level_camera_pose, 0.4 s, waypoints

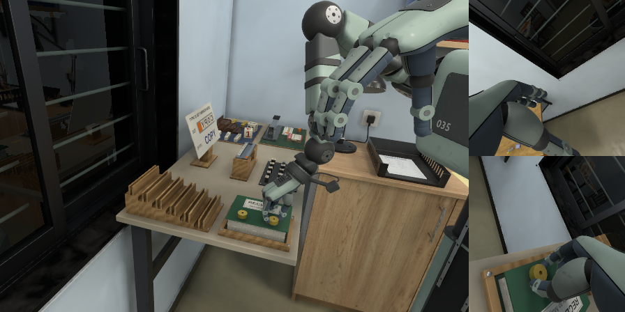R 134 428 610, 1 100 0, -97 0 -26, 9, tips 12 25 104, 14 55 105, 5 37 53, -9 36 47. L 132 70 253, 0 100 0, 99 0 15, 81, tips 13 10 103, 18 -89 104, 3 -89 105, -11 -90 102. Base. Camera 1315, 3 40 92, 100 -8 0
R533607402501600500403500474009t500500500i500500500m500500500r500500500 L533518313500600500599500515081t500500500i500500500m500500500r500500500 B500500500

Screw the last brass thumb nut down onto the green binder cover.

R533607402500600499408500538000t505511496i501487496
